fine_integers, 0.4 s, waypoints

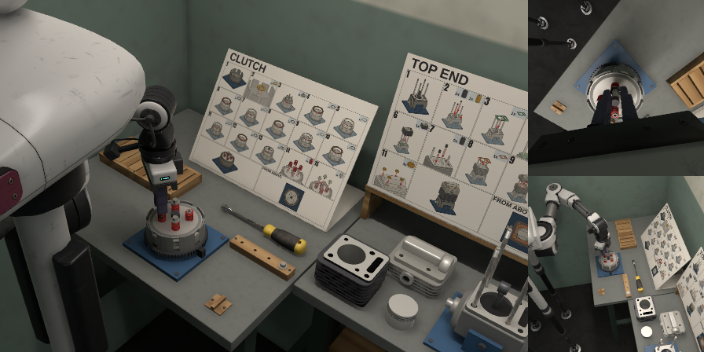R 533 18 910, 0 1 -100, 68 74 1, 16. Base. Camera -182 -522 1643, 74 33 -59, 45 -89 6
53293,1755,90957,11383,29262,97,1609,0,0,0

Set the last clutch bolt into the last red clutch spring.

53943,-1501,93049,6351,30753,113,1909,-37,3,0
